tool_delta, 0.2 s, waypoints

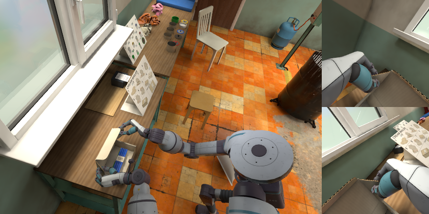R -111 1148 714, -88 43 -22, -26 -3 97, 0, tips 21 49 153, 29 66 156, 6 67 153. L -185 1147 454, -58 52 63, 74 2 67, 0, tips 21 -47 152, 29 -65 153, 6 -64 153. Base. Camera 1328, 10 77 63, 99 -13 0

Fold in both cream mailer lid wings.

R504478510488500506501t503521492i500480492m500494497 L503522511512505492500t503480493i500512495m501505497 B500500500
